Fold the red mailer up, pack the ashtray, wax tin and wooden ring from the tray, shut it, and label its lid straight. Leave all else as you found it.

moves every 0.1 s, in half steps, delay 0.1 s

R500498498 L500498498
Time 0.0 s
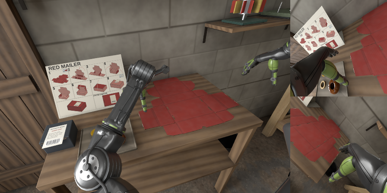C535 R616585386501600500449501586096t515488623i521606624m504606625r487607622l472604602e678575325 L484600375500600500550500414096t515512623i521394624m504394625r487393622l472396602e464587294

R498494498 L500494498
R498482498e500486500 L498484498e500486500
R498468496e502474500 L498470496e500472500
R500456496e500462500 L498456496e500460500
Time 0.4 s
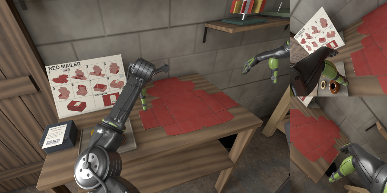C535 R616581386501600500449501586096t515488623i521606624m504606625r487607622l472604602e678572325 L484596376500600500550500414096t515512623i521394624m504394625r487393622l472396602e464584294

R500448498e498452498 L500448498e504454502
R500448498e498452498 L500448498e504454502
R498454498e500458500 L500454498e502456500
R498458496e500462500 L500458496e500460500
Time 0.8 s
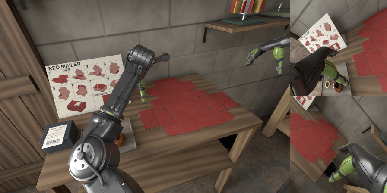C535 R616571386501600499449501586096t515488623i521606624m504606625r487607622l472604602e678562324 L484586376500600500550500414096t515512623i521394624m504394625r487393622l472396602e465574294

R500458496e500462500 L498458496e500460500
R500458496e500462500 L498458498e500460500
R500458498e500462500 L500458498e500460502
R498460498e500464502 L500460498e500462502
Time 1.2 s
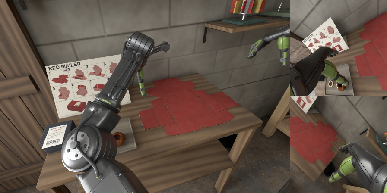C535 R616562386501600499449501586096t515488623i521606624m504606625r487607622l472604602e678553324 L484577376500600500550500414096t515512623i521394624m504394625r487393622l472396602e465565294

R498458498e500464502 L500460496e500462500
R500458496e500464500 L500460496e500462500
R500460496e502464500 L498462496e500464500
R500464496e502466502 L498464496e498462500
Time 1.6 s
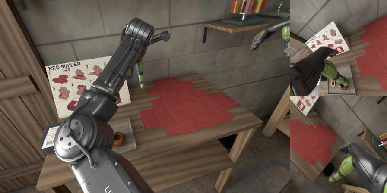C535 R616554386501600499449501586096t515488623i521606624m504606625r487607622l472604602e678545324 L484569375500600500550500414096t515512623i521394624m504394625r487393622l472396602e465557294

R498472498e504474504 L500470498e496466500
R498484498 L500484498
hold
hold
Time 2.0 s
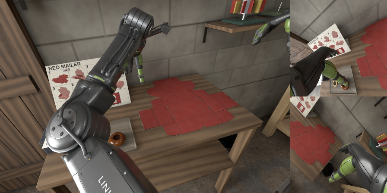C535 R616551386501600499449501586096t515488623i521606624m504606625r487607622l472604602e678541325 L484566376500600500550500414096t515512623i521394624m504394625r487393622l472396602e464553294

R500494494
hold
hold
Lm500503500
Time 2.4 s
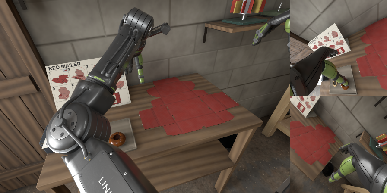C535 R616551386501600499449501586096t515488623i521606624m504606625r487607622l472604602e678541325 L484565376500600500550500414096t515512623i521394624m504394625r487393622l472396602e464553294

Li498500500m500520498r500513502l500503502
Li496500500m500547483r500546492l502524507
Li495500500m502556459r502561468l506556494
Lm502540454r503551450l507562465
Li498500500m502517466r502522454l505538452
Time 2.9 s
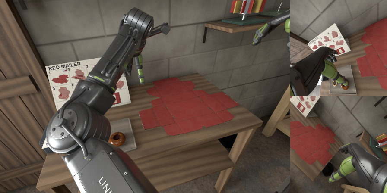C535 R616551386501600499449501586096t515488623i521606624m504606625r487607622l472604602e678541325 L484565376500600500550500414075t515512623i517395624m505449598r488449603l475437606e464553294

Lr501505474l501510466
Ll500498487
Lm500500499l501500496
Rm500497500 Lr500500499
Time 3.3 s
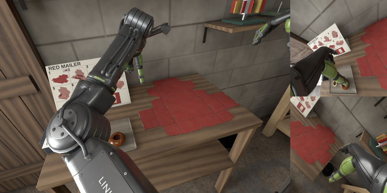C535 R616550386501600499449501586096t515488623i521606624m504606625r487607622l472604602e678541325 L484565376500600500550500414071t515512623i516395624m506457575r490460567l478461563e464553294

Ri498500500m500480498r500487501l500497502 Ll500500498
Ri496500500m501453483r500460494l502476507
Ri495500500m502444459r502439468l506444494 Ll500500499
Rm502459454r503448451l507438465
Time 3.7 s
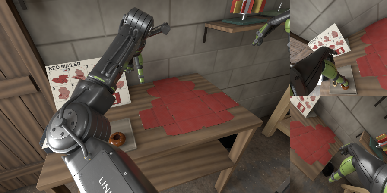C535 R616550386501600499449501586085t515488623i518605624m505572617r487579620l473590608e678541325 L484565376500600500550500414072t515512623i516395624m506457575r490460567l478461560e464553294

Ri498500500m501483466r502474452l505461454
Rr501495473l502489463
Rl500500487
Rr500500498l501500498
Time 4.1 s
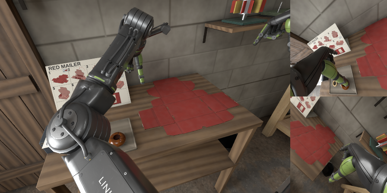C535 R616550386501600499449501586071t515488623i516605624m506543575r490540568l479538563e678541325 L484565376500600500550500414072t515512623i516395624m506457575r490460567l479461560e464553294

R500498498r500500499l501500498
R500504498500498500500l501500498
R500516500498496502500
R498526502498492502500l500501499e506522504
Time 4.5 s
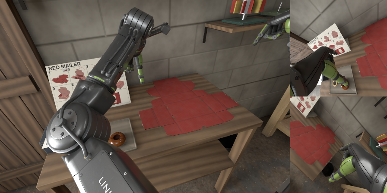C535 R616551386500600499448501586071t515488623i516605624m506543575r490540566l479538561e679543325 L484565376500600500550500414072t515512623i516395624m506457575r490460567l479461560e464553294

R496538504498488502500e508528504
R492548504496486504500e508536508
R484556505496482506500e506546514
R474562503496476506500e503550518
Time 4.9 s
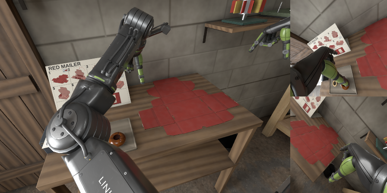C535 R615561388498600496441501581071t515488623i516605624m506543575r490540566l479539560e680551327 L484565376500600500550500414072t515512623i516395624m506457575r490460567l479461560e464553294

R464568499496472506500e499552522
R452572494498470506500e495554526
R438572488500466506500e489556534
R425568482500462506500e481554537
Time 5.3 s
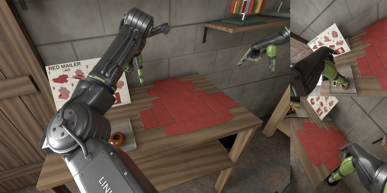C535 R606577387494600493425500566071t515488623i516605624m506543575r490540566l479539560e679562333 L484565376500600500550500414072t515512623i516395624m506457575r490460567l479461560e464553294

R415564475500458508500e477550539
R409558467502456508500e471542541 Le502498500
R407552461506454506500e467534543
R404546453508452506500e461530545
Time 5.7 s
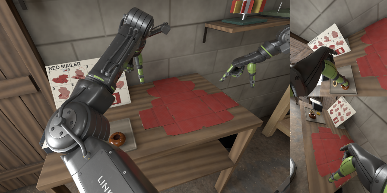C535 R588591382491599492409495540071t515488623i516605624m506543575r490540566l479539560e673572342 L484566376500600500550500414072t515512623i516395624m506457575r490460567l479461560e464553294

R408540447508454506500e459520543
R420534447508460506500e465514535
R430528448508462504500e465508533
R440522450506466502500e465504531
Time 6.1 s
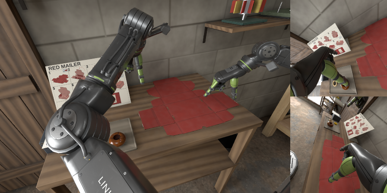C535 R569599371490599495401490507071t515488623i516605624m506543575r490540566l479539560e664575350 L484566376500600500550500414072t515512623i516395624m506457575r490460567l479461560e464552294

R451518456506472502500e467502527
R463516461506476502500e473500521
R473510471506482502500e480498515
R483504479504488502500e488498508
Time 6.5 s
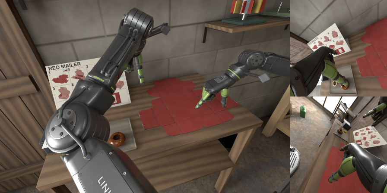C535 R560604363490599497402490486071t515488623i516605624m506543575r490540566l479539560e658575355 L484566376500600500550500414072t515512623i516395624m506457575r490460567l479461560e464553294

R492500488
hold
hold
hold
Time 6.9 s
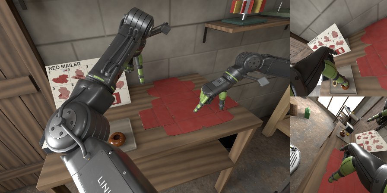C535 R558604361489599498402489482071t515488623i516605624m506543575r490540566l479539560e658575356 L484565376500600500550500414072t515512623i516395624m506457575r490460567l479461560e464552294

hold
hold
R500496494
hold
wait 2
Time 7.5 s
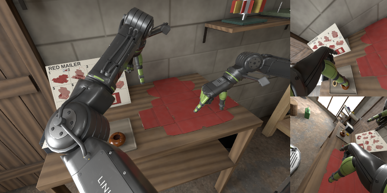C535 R558604361489599498402489482071t515488623i516605624m506543575r490540566l479539560e658575356 L484565376500600500550500414072t515512623i516395624m506457575r490460567l479461560e464552294

L499514472502516500500t500497501i500503501
L500530446504530500500t500488503i500512503m500500498r500499498l500500498
L498538434504536498500t500496501i500504501m500499500r500500499l501500500
L498536434502536498500t500493502i500506502m500500499
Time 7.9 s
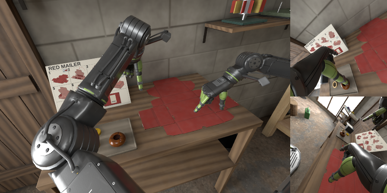C535 R558604361489599498402489482071t515488623i516605624m506543575r490540566l479539560e658575356 L484571367500600503535502406060t515505625i516403626m506456573r490460565l479461559e455559286

L500536436502536500500t500484502i500515502m500500498r500500498l500500499
L502536438502538500500t500497500i500504500m500500501r500500501l500500501
L500536438502538498500t500502499m500500501r500500501
L498536438502536498500t500506498i500494498l500500501
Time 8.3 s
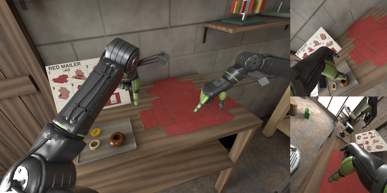C535 R558604361489599498402489482071t515488623i516605624m506543575r490540566l479539560e658575355 L484578356501600504511504401048t515497626i516411627m506456573r490460565l479461559e448566276

R498498498 L498536436502536498500t500501499i500500499
L498536438502536498500t500495499i500503499
L500536440504536500500t500497500i500504499
L500536440504536500500t500497499i500505495
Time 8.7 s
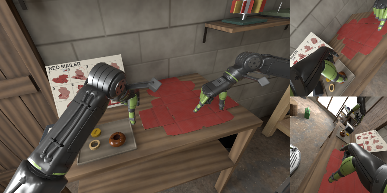C535 R558604361489599498402489482071t515488623i516605624m506543575r490540566l479539560e658575356 L484587341502600507481507402050t515498625i516410625m506456574r490460566l478461560e441577258

L500536438502536498500t500496496i500505493
L498534438502536498500t500495494i500504492
L500534440502536500500t499495493i499504492
L500536440502536500500t500494491i500504492
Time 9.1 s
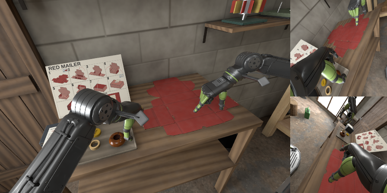C535 R558604361489599498402489482071t515488623i516605624m506543575r490540566l479539560e658575356 L484595329504600508455509411041t515492619i516416616m506456574r490460566l478461560e439582243

L500536438502536498500t500495491i500504493
L500534442502532498500t500495492
L501520464502520500500t500495499i500505499m500500499r500500499
L500506488t500499497i500500499m500500501r500499500
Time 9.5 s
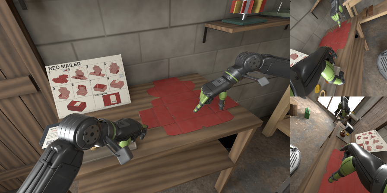C535 R558604361489599498402489482071t515488623i516605624m506543575r490540566l479539560e658575356 L484602318507599509437511423032t515486610i516421609m506456574r490460566l478461560e439583231

L500500498500502500500t500497500i501504499m500500499r500500499
Lt500493499i501506498m500500497r500500497l501500497
Lt500501499i500498500m501500500r500500501l501500500
Lm500500501r500500501l500500501
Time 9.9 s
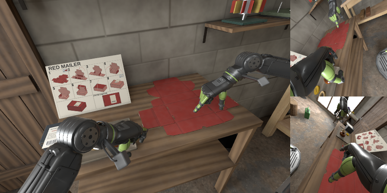C535 R558604361490599498402489482071t515488623i516605624m506543575r490540566l479539560e658575356 L483602318507599509436511424025t515481610i516426608m506456572r490460564l479461558e439583231

Li499495501
L502496498
L502496496
hold
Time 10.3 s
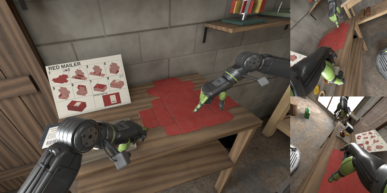C535 R558604361490599498402489482071t515488623i516605624m506543575r490540566l479539560e658575356 L484602318507599509436511424032t516485608i516421609m506456574r490460566l478461560e439583231

hold
hold
B503497495
B511489482
B522479464
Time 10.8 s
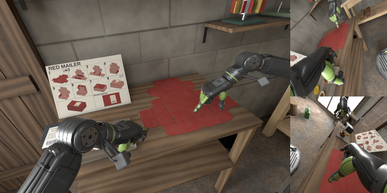C535 R559604361490599499402490483071t515488623i516605624m506543575r490540566l479539560e660575356 L484602319507599509436511424032t516485608i516421609m506456574r490460566l478461560e439583236

B532469450
B537464441
B537463441
B533467447
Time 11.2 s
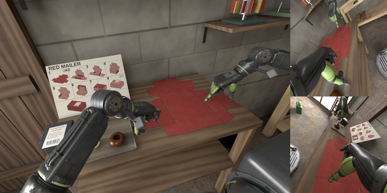C535 R581604382489599500401489499071t515488623i516605624m506543575r490540566l479539560e682575359 L501602351508599507425511435032t516485608i516421609m506456574r490460566l478461560e443583278

B524476461
B513487478
hold
hold
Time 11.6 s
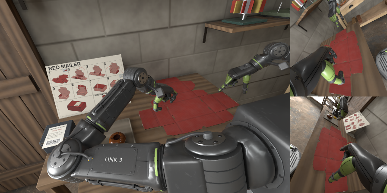C535 R598604392489599501401489509071t515488623i516605624m506543575r490540566l479539560e692575360 L515602369508599506419510443032t516485608i516421609m506456574r490460566l478461560e448583296

hold
hold
hold
hold
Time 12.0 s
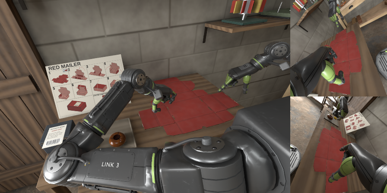C535 R596604391490599501401489508071t515488623i516605624m506543575r490540566l479539560e691575360 L513602368509599507419511443032t516485608i516421609m506456574r490460566l478461560e448583296

hold
hold
hold
hold
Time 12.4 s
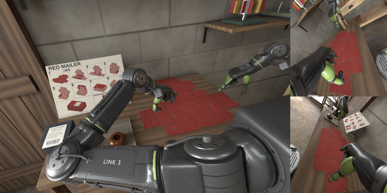C535 R596604391489599501401489508071t515488623i516605624m506543575r490540566l479539560e691575360 L513602368509599507419511443032t516485608i516421609m506456574r490460566l478461560e448583296

E510498
E536493
E569486
E595481
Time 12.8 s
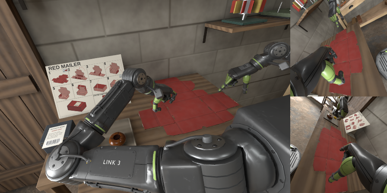C535 R596604391489599501401489508071t515488623i516605624m506543575r490540566l479539560e691575360 L513602368509599507419511442032t516485608i516421609m506456574r490460566l478461560e448583296

E604479
E591482
E561488
hold
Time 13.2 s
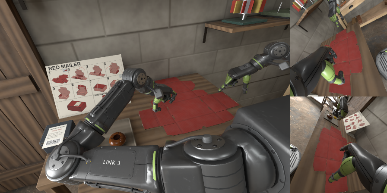C535 R596604391489599501401489508071t515488623i516605624m506543575r490540566l479539560e691575360 L513602368509599507419511443032t516485608i516421609m506456574r490460566l478461560e448583296

hold
hold
hold
hold
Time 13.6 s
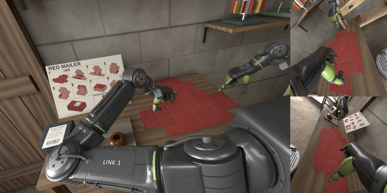C535 R596604391489599501401489508071t515488623i516605624m506543575r490540566l479539560e691575360 L513602368509599507419511443032t516485608i516421609m506456574r490460566l478461560e448583296

hold
R501508498t500503501i500497501 L501508498
R501518498t500507502i500493502m501500499r500500499l500500499 L502518499
R502524499t500504501i500496501r500500501 L502524499
R502524499t500505501i500494501r500500501 L501524498t500499500
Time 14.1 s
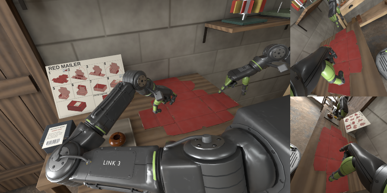C535 R596607391489599501401489508064t515493625i516600625m506543574r490540566l479539559e692576360 L514605368509599507419511442032t516485608i516421609m506456574r490460566l478461560e448584295

R502522499t500504501r500500501 L501524498t500499499i500500499
R501522496t500511502i500488502m500500498r500500498l500500499 L502524499
R501522498t500503500i500497500m500500501r500500499l500500501 L502522501
R502522499t500506499i500498499 L502522501i500501500
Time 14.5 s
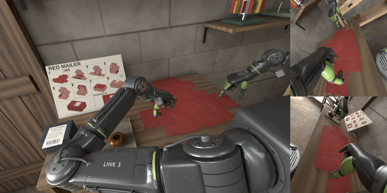C535 R596613391489599501401489508051t515501626i516591627m507543573r490540565l478539559e692578359 L514611369509599507419511443031t516484607i516421608m506456574r490460566l478461560e448586294

R502522499t499500499i499501499r500500501 L502522501i500501499
R501522498t499503499i499498499 L502522499500502500500
R501524498t500502499i500496497 L501522498
R502522499t501504497i500496496 L501522498i500501500
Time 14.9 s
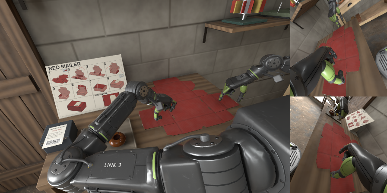C535 R597618391489599501401489508048t515503625i515590625m507543575r490540566l478539560e693579358 L514616369509599506418511443030t516484607i516422607m506456574r490460566l478461560e448588293

R502522499t500504495i500495493 L501522498i500500501
R502522499t500504493i500495493 L502524499i500500501
R501522498t500503494i500496493 L502524501i500499500
R501522498500502500500t500505492i500496493 L502522501
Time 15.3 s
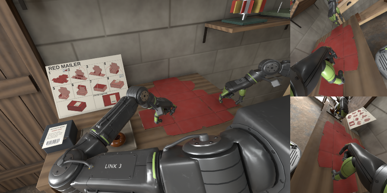C535 R597623391489599501401489508039t515508618i515583616m507543575r490540566l478539560e693581357 L514622369509599506418511443030t516484607i516422608m506456574r490460566l478461560e449590293

R501524498t500505491i500496492 L500522500t500497500i500502499r500500499l501500499
R501520498t500505492i501496493 L501520498t500500501i499500500r499500500l501500500
R501512498t501504494i501497496 L501512498t500497499i500503499r500500499l500500499
Rt500505500i501496500m500500499r500500499l501500499 Lt500501499i500499500r500500501l500500501
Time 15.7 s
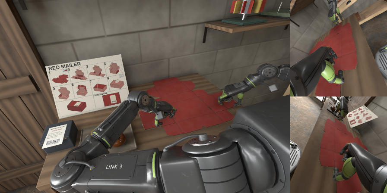C535 R597628391490599501401489509031t516515608i516578608m507543575r490540566l478539560e693582357 L514626369509599506418511443029t515483608i516423607m506456574r490460566l479461559e449591292

Rt500501500i500499500r500501500 Li500499500l500500501
Rt500501499r500501500 L501498498i500499501l501500500
Rr500500501
Rm500500501
R502498499
R502498501
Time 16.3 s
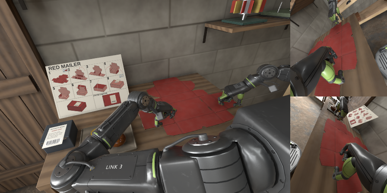C535 R597628391489599501401489509028t516517607i516577608m507543574r490540566l479539559e693582357 L514626369509599506418511443029t516484607i516422608m506456574r490460567l479461560e449591292

hold
hold
hold
R501512496 L501514496
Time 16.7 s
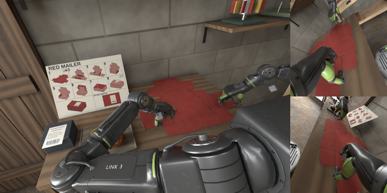C535 R597628391489599501401489509028t516517607i516577608m507543575r490540566l479539559e693582357 L514626369509599506418511443029t516484607i516422608m506456574r490460567l479461560e449591292

R502528494 L501528496
R502536492 L502536494
R502534494500498500500 L502534494
R501520496 L501520496
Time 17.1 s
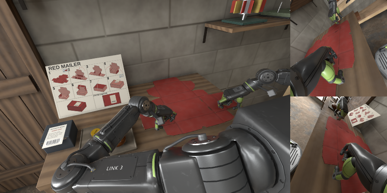C535 R598635390490599501401489509028t516517607i516577608m507543575r490540566l479539559e693584356 L514633369509599506418511443029t516484607i516422608m506456574r490460567l479461560e450593291

hold
L501498498
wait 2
R499504498 L502504499
R497510497 L505510497
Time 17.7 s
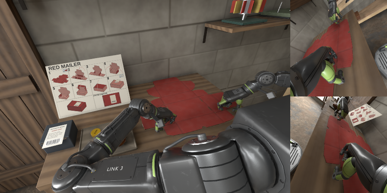C535 R598636390490599501401489508028t516517607i516577608m507543575r490540566l479539559e693584356 L515635369509599506418511443029t516484607i516423608m506456574r490460567l479461560e450594291

R497508497 L505508497
R496504499 L502504499
R496502499 L504502501
R497502497 L506502502
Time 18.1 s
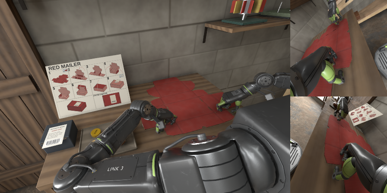C535 R597638390490599501401489508028t516517607i516577608m507543575r490540566l479539559e692585356 L515636369509599506418511443029t516484607i516423608m506456574r490460567l479461560e450595291

R495502496 L506502500
R491502495 L508502500
R491502495 L510502501t501500500
R491502495 L510502501
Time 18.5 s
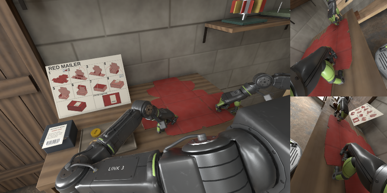C535 R595638390490599501401490508028t516517607i516577608m507543575r490540566l479539559e691586357 L517637369508599506418511443029t515484607i516423608m506456574r490460567l479461560e451596292

R491502495t501499500 L508500500
R493502496 L508502500
R493500496 L508502500
R493500496 L508502500
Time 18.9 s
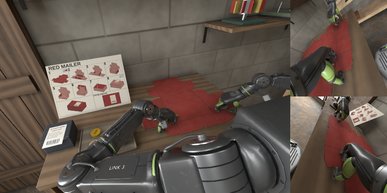C535 R594638389490600501401490508030t515515607i516577608m507543575r490540566l479539559e691586358 L518636369508599506418510443030t515485607i516423608m506456574r490460567l479461560e451596293

L508500500
Rt502502499 Lt502497499
Rt502503499
hold
Lt502496499
Rt503504499
R493500496
R491498495499502502500 L513498499499498498500t502495498
R488496492t503504498 L515496500
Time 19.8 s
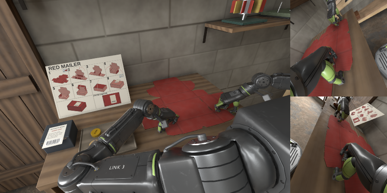C535 R594638390490600501401490508030t515515607i516577608m507543575r490540566l479539559e691586358 L518636370508600506418510443031t515485608i516423608m506456574r490460567l479461560e451596293

R488488492t503505498 L515488500
R488480492 L515480500501500496500t503494497
R488474492t504506497 L516474500
R486470492t504507496 L518470501t503493496
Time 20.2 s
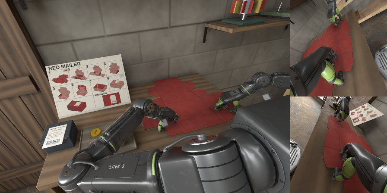C535 R594636389490600501401490509031t515514609i516577608m507543575r490540566l479539559e691586358 L518634370508600505419510443031t515486609i516423608m506456574r490460567l479461560e451595294

R482468491 L522468502
R478468490t504507495 L524470504t504492495
R474470489 L528472506
R470476490 L531476507t503493496
